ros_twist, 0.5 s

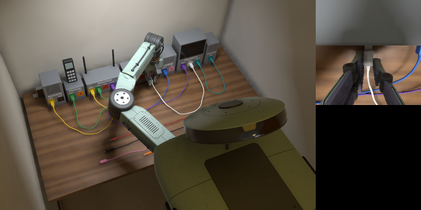R 810 -82 861, 0 0 -100, 0 -100 0, 15. Base. Camera -213 396 2123, 54 -28 -79, -39 -92 6

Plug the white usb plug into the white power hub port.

twist: {linear: {x: 0.015, y: -0.003, z: -0.001}, angular: {x: 0.01, y: -0.01, z: 0.02}}
gripper: {position: 0.000}
cmd_vel: {linear: {x: 0.000, y: 0.000}, angular: {z: 0.000}}
